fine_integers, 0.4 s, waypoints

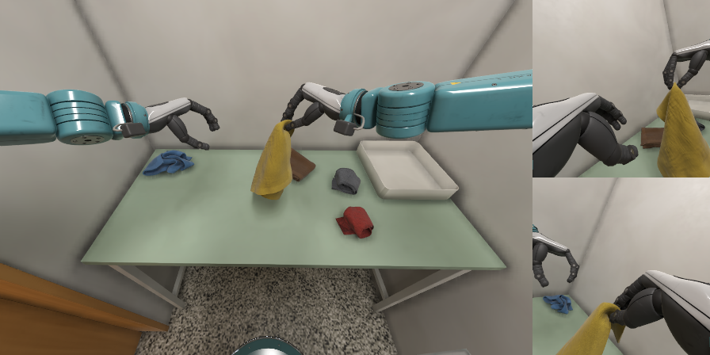R 546 -95 1133, 33 52 -79, 82 25 51, 0, tips 15 38 126, 22 53 126, 5 53 126. L 552 97 1103, 12 -59 -80, -86 35 -38, 41, tips 15 -19 124, 22 -75 125, 4 -75 125. Base. Head -5 46. Camera 148 -7 1365, 69 -6 -72, -9 -100 0
54605,-9542,113350,-16218,-24771,-10243,49,1498,3762,12560,2167,5348,12627,538,5274,12635,55232,9662,110337,14390,-23957,8782,4095,1501,-1887,12410,2158,-7475,12494,390,-7487,12526,0,0,0,-875,8029

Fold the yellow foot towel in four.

54573,-11029,116030,-17717,-25979,-10705,0,1983,7493,10675,1892,2984,11423,507,3887,11853,55218,9244,107705,13301,-21888,8486,4154,1520,-1896,12412,2187,-7553,12481,395,-7508,12504,-26,-6,-5,-838,8037
